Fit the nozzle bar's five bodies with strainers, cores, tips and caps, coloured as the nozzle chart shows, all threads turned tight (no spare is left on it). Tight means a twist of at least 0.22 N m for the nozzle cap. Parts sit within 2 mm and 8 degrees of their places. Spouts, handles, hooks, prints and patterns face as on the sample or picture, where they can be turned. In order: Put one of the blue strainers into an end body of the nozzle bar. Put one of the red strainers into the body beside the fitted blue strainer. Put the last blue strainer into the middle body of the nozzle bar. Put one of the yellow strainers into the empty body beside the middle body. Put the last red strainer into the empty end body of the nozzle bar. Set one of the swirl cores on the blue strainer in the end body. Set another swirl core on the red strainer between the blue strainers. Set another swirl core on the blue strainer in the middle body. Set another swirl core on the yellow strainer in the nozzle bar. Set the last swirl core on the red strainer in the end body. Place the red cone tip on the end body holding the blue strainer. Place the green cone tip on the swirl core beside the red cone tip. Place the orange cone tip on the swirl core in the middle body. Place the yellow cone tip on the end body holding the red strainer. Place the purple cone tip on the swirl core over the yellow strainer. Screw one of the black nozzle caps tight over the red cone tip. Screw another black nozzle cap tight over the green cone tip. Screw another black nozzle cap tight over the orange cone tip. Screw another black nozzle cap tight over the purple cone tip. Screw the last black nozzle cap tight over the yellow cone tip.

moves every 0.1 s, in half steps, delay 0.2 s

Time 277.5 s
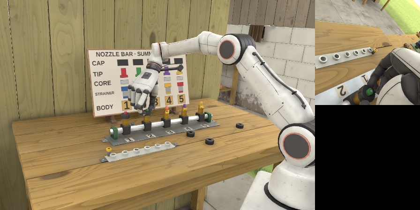C517 R492598532498600498454497411017t524539654i524592656m509562605r486557594l469555584e567520483

R504498500500584500500t501508498i501493498m500500495r500500496l501501496
R504498500499588502500i501493498m500500495r500500496l501501496
R504496500501590503500r500501496
R505498498504592502500m500500496r500501496l500501497
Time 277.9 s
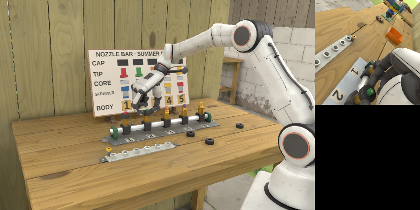C517 R493598532499600498415498448015t524540654i525591656m509561599r486557589l470557580e575508476

R505498498504586502500m501500496r500501496l500501497
R504498495504574502500
R504498495504564502500m500501496r500501496l500501497
R503498497504554500500
